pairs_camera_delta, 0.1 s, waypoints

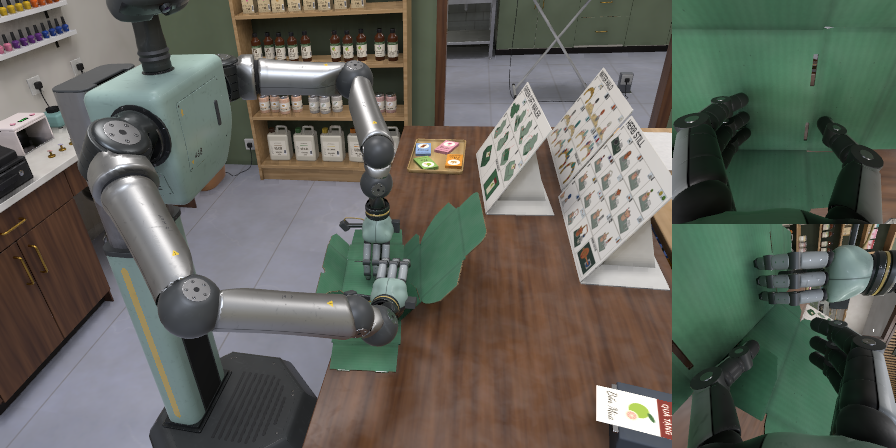R 142 132 1187, 27 -26 93, -4 -97 -25, 59, tips 0 -39 145, 23 38 146, 0 38 146, -23 38 146. L 113 102 1335, 8 85 52, 20 -53 83, 79, tips 0 49 145, 23 -48 146, 0 -48 147, -23 -48 146. Base. Camera 819, -8 -85 -53

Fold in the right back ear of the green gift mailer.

R: position x=-28 y=+1 z=-32 rotation rx=-4.8 ry=-5.7 rz=-1.4 grip=+1 thumb thumb_x=+0 thumb_y=-1 thumb_z=+0 index index_x=+0 index_y=+0 index_z=+0 middle middle_x=+0 middle_y=+0 middle_z=+0 ring ring_x=+0 ring_y=+0 ring_z=+0 | L: position x=-1 y=+8 z=+7 rotation rx=-0.2 ry=-0.1 rz=+0.3 grip=+1 thumb thumb_x=+0 thumb_y=+0 thumb_z=+1 index index_x=+0 index_y=+0 index_z=+1 middle middle_x=+0 middle_y=+1 middle_z=+1 ring ring_x=+0 ring_y=+0 ring_z=+0 | base forward=+0 left=+0 turn_left=+0.0
